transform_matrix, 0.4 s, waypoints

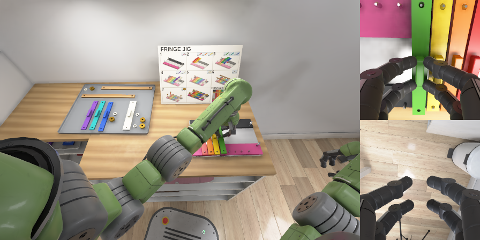R 423 -485 94, 0 0 -100, 91 42 0, 18, tips 18 -17 147, 18 17 146, -18 17 146, -18 -17 146. L 515 -79 53, 0 0 -100, -25 97 0, 7, tips 18 11 146, 18 -12 147, -18 -12 146, -18 11 146. Base. Camera 105 15 656, 58 14 -81, 24 -97 0
right matrix: -0.425 0.905 -0.005 0.423 0.905 0.425 -0.001 -0.485 0.001 -0.005 -1.000 0.094; gripper: 0.018; thumb: 0.018 -0.017 0.147; index: 0.018 0.017 0.146; middle: -0.018 0.017 0.146; ring: -0.018 -0.017 0.146
left matrix: -0.967 -0.255 -0.005 0.515 -0.255 0.967 -0.001 -0.079 0.005 0.000 -1.000 0.053; gripper: 0.007; thumb: 0.018 0.011 0.146; index: 0.018 -0.012 0.147; middle: -0.018 -0.012 0.146; ring: -0.018 0.011 0.146
base: 0.000 0.000 0.000

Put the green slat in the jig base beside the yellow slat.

right matrix: -0.424 0.905 -0.005 0.423 0.905 0.424 -0.001 -0.485 0.001 -0.005 -1.000 0.094
left matrix: -0.967 -0.255 -0.002 0.515 -0.255 0.967 -0.001 -0.079 0.002 0.000 -1.000 0.048; gripper: 0.000; thumb: 0.018 0.005 0.143; index: 0.018 -0.003 0.142; middle: -0.018 -0.004 0.143; ring: -0.018 0.003 0.143
